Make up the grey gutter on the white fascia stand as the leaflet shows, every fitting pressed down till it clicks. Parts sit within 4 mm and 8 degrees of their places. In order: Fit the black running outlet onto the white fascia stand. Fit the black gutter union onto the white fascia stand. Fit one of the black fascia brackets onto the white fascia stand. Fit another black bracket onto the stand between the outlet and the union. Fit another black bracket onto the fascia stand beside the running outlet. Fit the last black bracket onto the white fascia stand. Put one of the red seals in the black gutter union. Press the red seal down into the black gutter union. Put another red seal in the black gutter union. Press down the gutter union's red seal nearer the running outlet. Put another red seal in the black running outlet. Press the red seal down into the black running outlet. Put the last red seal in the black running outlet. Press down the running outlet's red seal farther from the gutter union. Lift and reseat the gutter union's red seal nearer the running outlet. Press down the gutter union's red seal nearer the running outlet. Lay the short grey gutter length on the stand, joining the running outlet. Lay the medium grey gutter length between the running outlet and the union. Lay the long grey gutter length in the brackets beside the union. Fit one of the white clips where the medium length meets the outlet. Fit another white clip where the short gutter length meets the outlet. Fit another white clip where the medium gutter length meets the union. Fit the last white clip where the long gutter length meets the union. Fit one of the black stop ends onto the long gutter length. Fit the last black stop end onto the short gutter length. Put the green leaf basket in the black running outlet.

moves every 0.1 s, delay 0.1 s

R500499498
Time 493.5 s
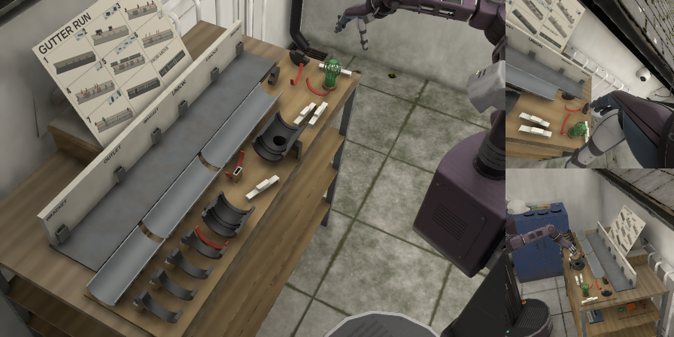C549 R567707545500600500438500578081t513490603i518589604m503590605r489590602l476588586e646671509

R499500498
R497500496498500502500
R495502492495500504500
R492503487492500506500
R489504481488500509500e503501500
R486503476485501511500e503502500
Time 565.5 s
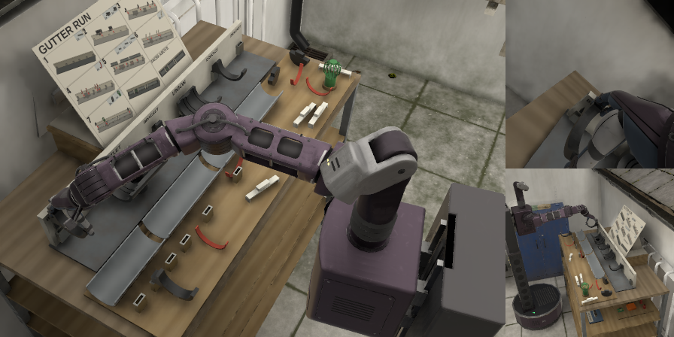C549 R400747424499600498413500549081t513486601i518596600m503593603r489587602l476587587e483688439

hold
R502501498500499499500
R503503498500499498500
R503505498t500513503i499485505m500494501
R501505498
R501506499e499501498
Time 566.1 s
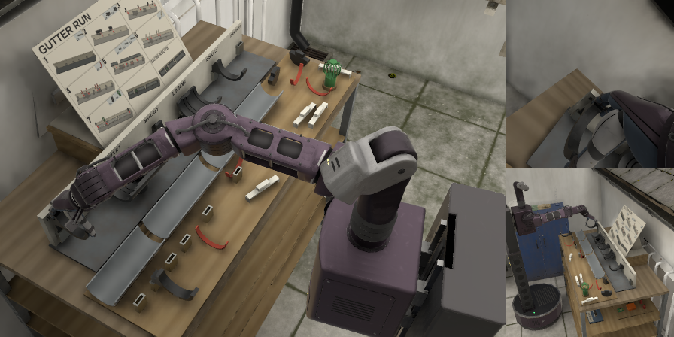C549 R401749424501600498413501549081t513486601i518596600m503593603r489587602l476587587e483689439

R501508499
R501508499
R501508499
R501505499
hold
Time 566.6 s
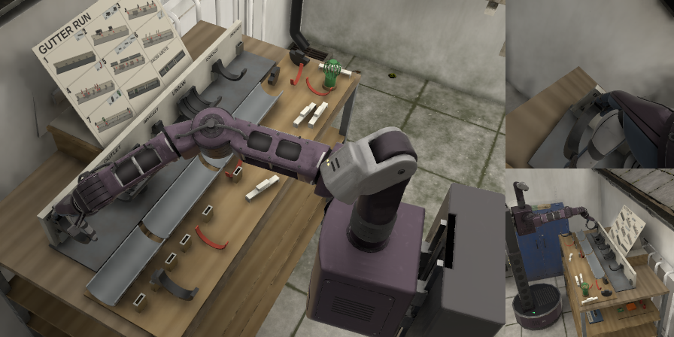C549 R401753424501600498413501549081t514486601i518596600m503593603r489587602l476587587e483690438

hold
hold
R501503498t498507502i500492503m500497501
R501507498t500499500i500500501m500499500
R500508499501500500500t500498499i500502499m500502499r500502500l500502499
R500506499t500498499i500501499m500502499r500503500
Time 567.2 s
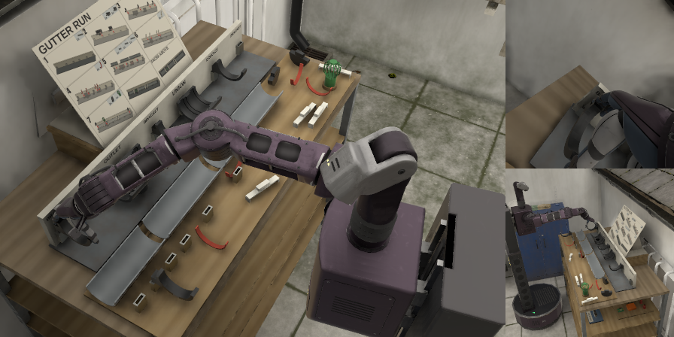C549 R401756424501600498413501549081t513485601i518599599m503594603r489587602l476587586e482692438

R500506499t500499499m500502499
R501507499500500498500i500500499m500501499
R501510499499500496500i500500498
R501513499498500495500i500500498
R501515499497500495500i500499498
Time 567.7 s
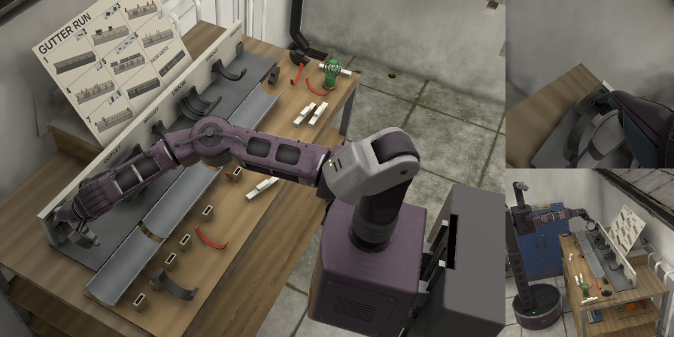C549 R401758423503600499413503549081t513483600i518599598m503598600r489590602l476588585e481695436

R500517500497500494500i500500498
R500517501m501497503
R499517501i500500501m501496504
R499517501m501494505
Ri500499502
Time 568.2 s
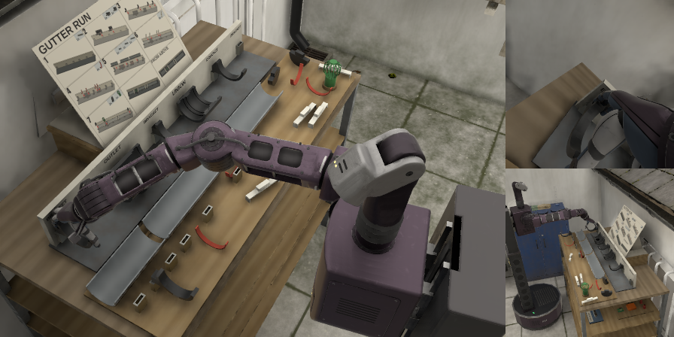C549 R401758423502600499413502549081t514483600i517600597m502599599r489590602l476588585e481696435

R500515501t500498499i500502499m502500501r500509495l501506496
R500506501499500497500t500495497m502501501l500510492
R501494501500500501500t500495497m503502500r500509494e503488509
R501482501500499501500t498497498r500506496e504481509
R504474498t499499498m501505498
